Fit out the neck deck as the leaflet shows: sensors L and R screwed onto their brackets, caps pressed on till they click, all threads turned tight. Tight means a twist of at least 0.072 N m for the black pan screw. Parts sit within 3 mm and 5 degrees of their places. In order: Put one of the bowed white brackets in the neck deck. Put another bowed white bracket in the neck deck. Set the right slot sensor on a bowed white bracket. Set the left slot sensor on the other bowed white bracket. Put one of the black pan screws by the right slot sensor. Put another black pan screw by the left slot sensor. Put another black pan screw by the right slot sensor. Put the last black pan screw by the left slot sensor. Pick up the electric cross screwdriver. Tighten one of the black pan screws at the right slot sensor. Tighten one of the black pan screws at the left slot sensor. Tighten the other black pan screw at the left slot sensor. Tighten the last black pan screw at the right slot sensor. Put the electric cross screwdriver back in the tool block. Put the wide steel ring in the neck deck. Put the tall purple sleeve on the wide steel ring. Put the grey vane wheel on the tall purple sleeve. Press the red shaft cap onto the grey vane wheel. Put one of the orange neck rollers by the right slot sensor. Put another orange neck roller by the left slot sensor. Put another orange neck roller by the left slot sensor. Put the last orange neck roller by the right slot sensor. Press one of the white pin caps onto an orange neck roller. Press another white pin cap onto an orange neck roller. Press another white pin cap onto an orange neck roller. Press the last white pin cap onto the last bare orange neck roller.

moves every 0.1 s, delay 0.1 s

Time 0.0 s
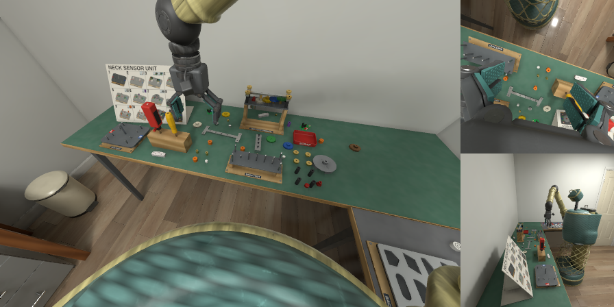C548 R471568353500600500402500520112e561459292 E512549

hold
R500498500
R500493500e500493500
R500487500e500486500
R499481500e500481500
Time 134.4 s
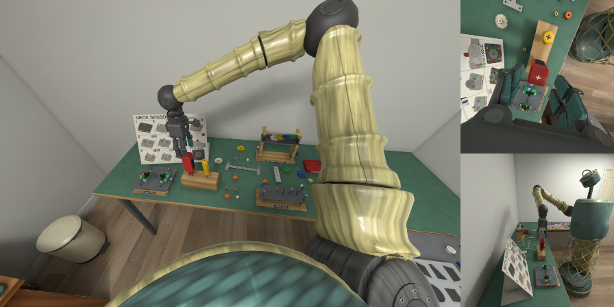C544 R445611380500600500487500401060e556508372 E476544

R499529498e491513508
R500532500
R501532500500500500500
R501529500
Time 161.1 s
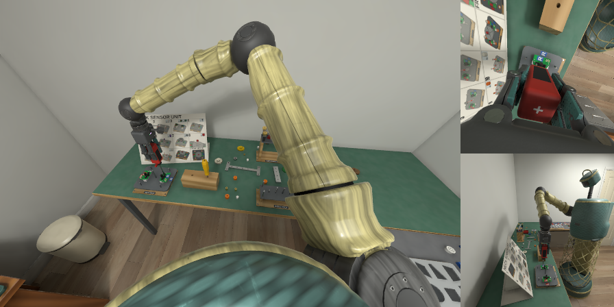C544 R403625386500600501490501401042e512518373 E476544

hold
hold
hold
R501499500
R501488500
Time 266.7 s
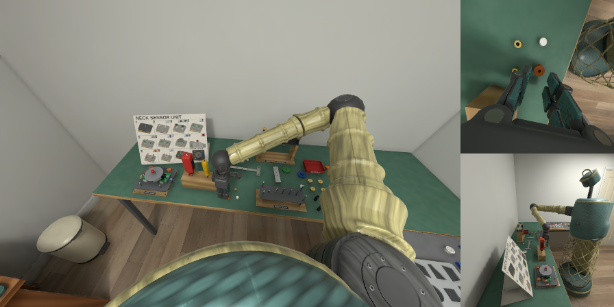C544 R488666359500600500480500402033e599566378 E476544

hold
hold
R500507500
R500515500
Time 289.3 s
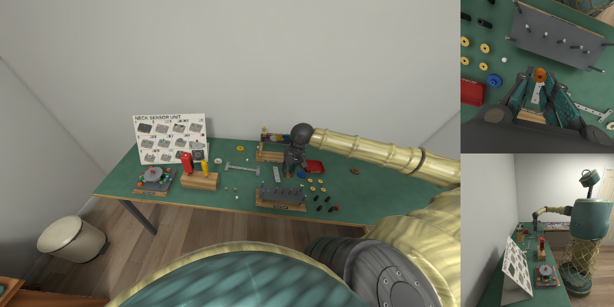C544 R566645376501600500400501505021e665580308 E476544

R466497491500481501500
R467498492499482501500
R467498493499482500500
R466497493500482500500
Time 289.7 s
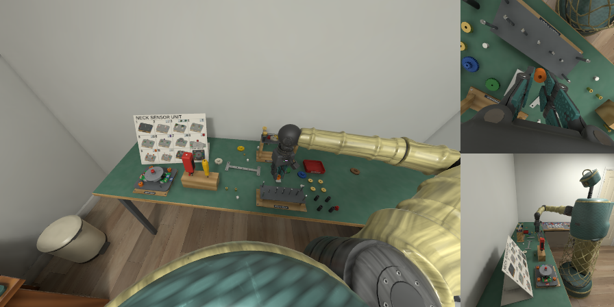C544 R552644372501600500403501478021e661575321 E476544

R465497492500481501500
R465497492500481501500
R465497493500482500500
R465498494500482500500
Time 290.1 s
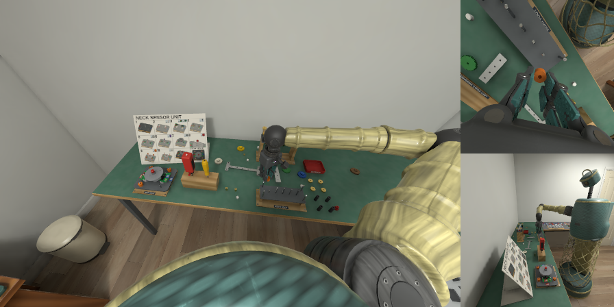C544 R538643369501600500413501451021e652569335 E476544

R465498494500481501500
R465498494500481501500
R465498494500482501500e469489530
R465498495499482500500e468491530
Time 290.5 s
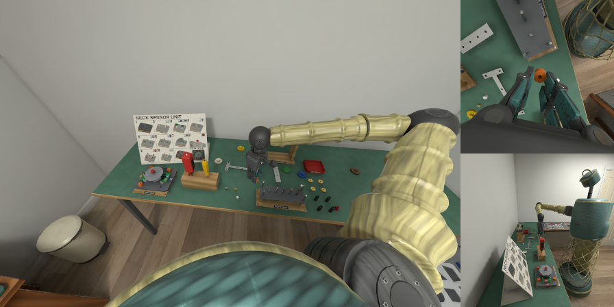C544 R523642366501600501429501429021e639562349 E476544

R465498496499481500500
R465498496500481501500
R465497495500482501500
R465497495500482501500
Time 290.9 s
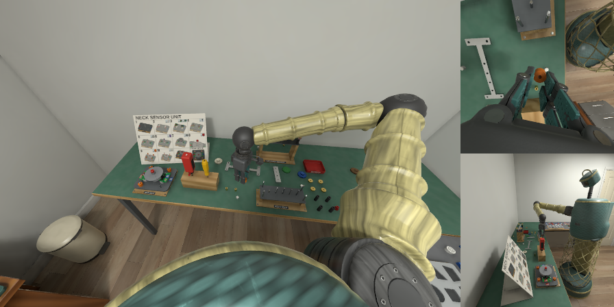C544 R508642364501600500452500412021e625557362 E476544

R465498497500481501500e464494522
R465499498500481501500e463496521
R465498497500482500500e463494520
R465498497500482500500
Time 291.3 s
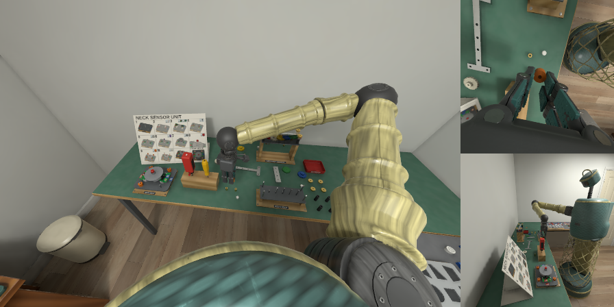C544 R493641363500600500478500403021e609553372 E476544

R464498498500482501500
R465498498500481501500
R465498498500481501500e465498514
R465498499500482501500e464498512
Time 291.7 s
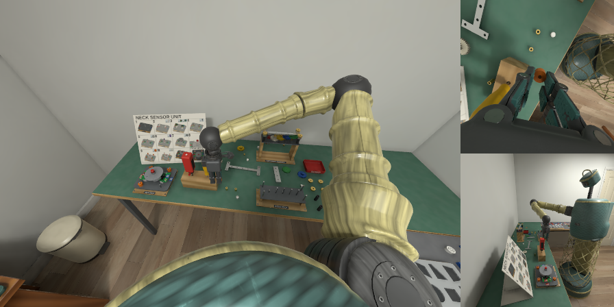C544 R478640362500600500505500400021e592549379 E476544

R465498500500482500500e464498511
R465499499500481500500e464499510
R465498500500481501500e463499508
R464498500500482501500e464498507
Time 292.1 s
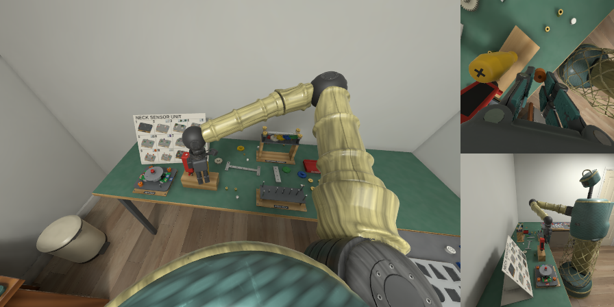C544 R463639361501600500533500405021e576549384 E476544

R465498500500482501500e465500506
R465499501501482501500e465501505
R465500502501482501500e465503504
R465502501500481500500e466505504
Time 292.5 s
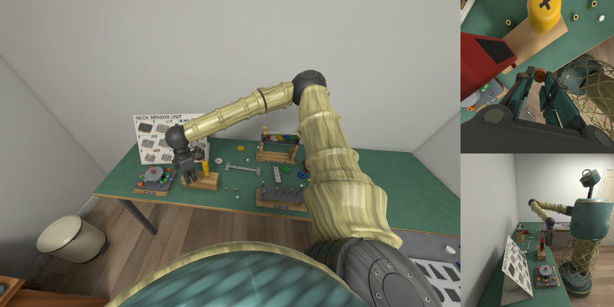C544 R448639361500600500557500418021e561549387 E476544

R466503501500481500500e467505503
R465504502500482501500e467505502
R465505502500482501500e467506501
R465506502500481501500e467507500
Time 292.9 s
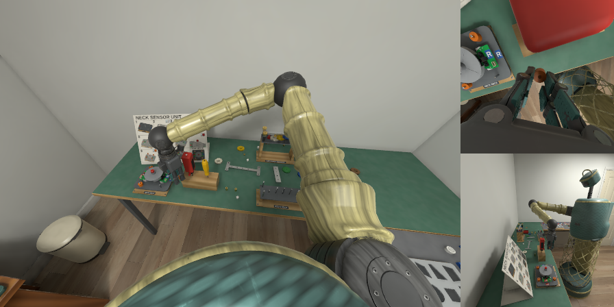C544 R433640362500600500577500437021e546551388 E476544

R465506503500481501500e467507499
R465505503500482501500e469509499
R466506503500482501500e469509498
R468509503501483500500e469509497
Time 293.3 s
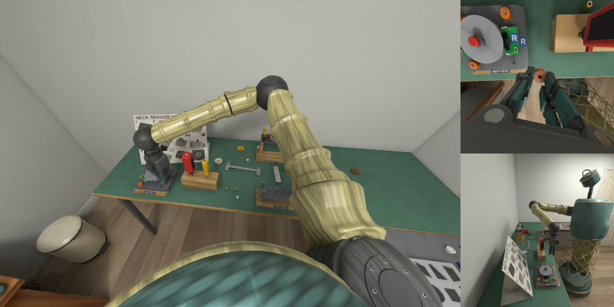C544 R418642363500600500592500461021e531554388 E476544

R471511504501484500500e473511497
R476517503500487501500e479515498
R482522502500490501500e482515498
R490524501e489513499
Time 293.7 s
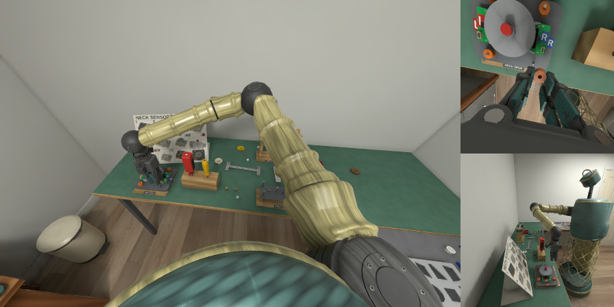C544 R405648365500600500599500483021e519559386 E476544

R496523500500498500500e494515500
R499517500
R500510500
R500504500501500501500
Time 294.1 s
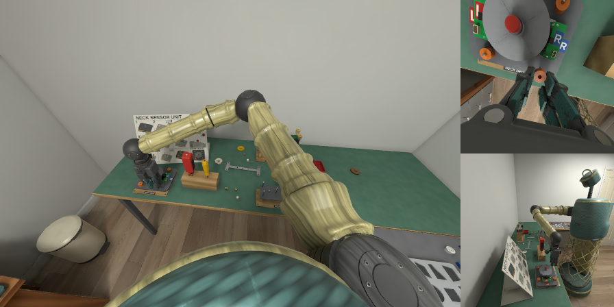C544 R402657365500600500599500488021e515565386 E476544

R500502499
R500501500500500500500
hold
R500500500
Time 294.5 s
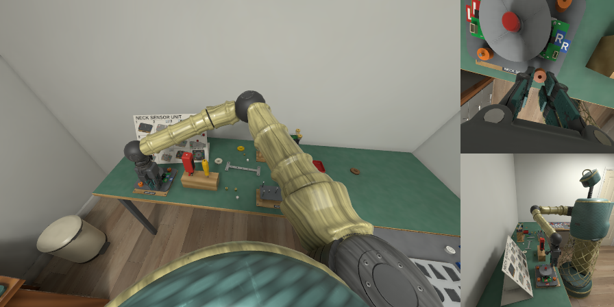C544 R402659365499600500599501489021e515565386 E476544

hold
hold
hold
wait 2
R502499500
